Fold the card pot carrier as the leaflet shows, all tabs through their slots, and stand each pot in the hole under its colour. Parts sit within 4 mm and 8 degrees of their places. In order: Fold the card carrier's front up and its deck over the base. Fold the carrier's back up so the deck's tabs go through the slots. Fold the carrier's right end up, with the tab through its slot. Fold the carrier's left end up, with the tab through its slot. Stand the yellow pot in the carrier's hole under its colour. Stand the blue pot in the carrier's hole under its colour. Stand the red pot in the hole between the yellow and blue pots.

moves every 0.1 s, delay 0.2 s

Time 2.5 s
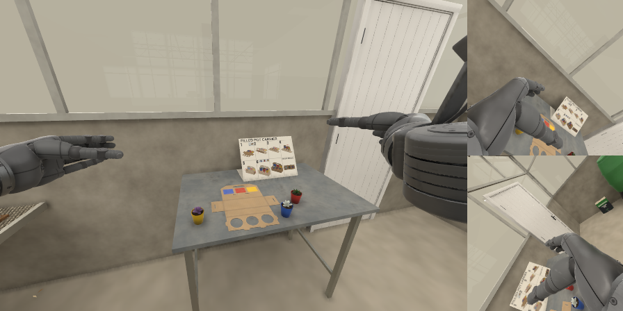C520 R570512334482503598598500518096t515488623i521606624m504606625r487607622l472604602e611501235 L441525328574514566567500426096t515512623i521394624m504394625r487393622l472396602e375579255 E493517

R500480502e499477500 L501480501e504482500
R500480501e499477500 L501480502e504482501
R500480501e499477500 L500480502e504483501
R500480502e499477500 L500480501499500500500e504483501
R501482502e499478501 L500482501e504484502
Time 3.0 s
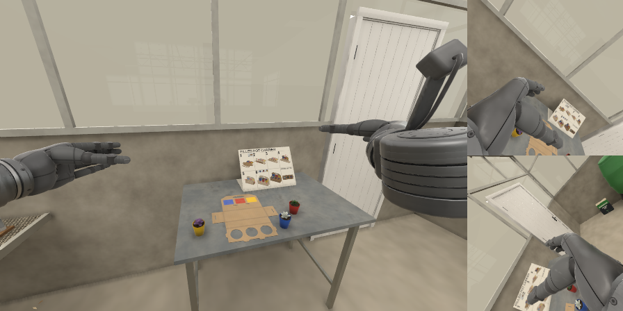C518 R569514339482504598598500518096t515488623i521606624m504606625r487607622l472604602e609499240 L441527334574514566567501426096t515512623i521394624m504394625r487393622l472396602e377581260 E493517

R501484501e500478502 L500484501e504486500
R500488501e500481503 L500488501e504490499
R500492501e500488502 L501492501e504496502
Re500496501 Le504501504
L500498501
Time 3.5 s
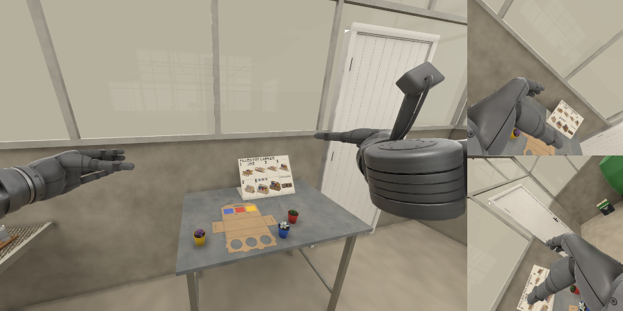C517 R568517342482504598598500518096t515488623i521606624m504606625r487607622l472604602e609499244 L440530337574514566567500426096t515512623i521394624m504394625r487393622l472396602e378585263 E493517

hold
hold
hold
hold
B502496503
B505489509
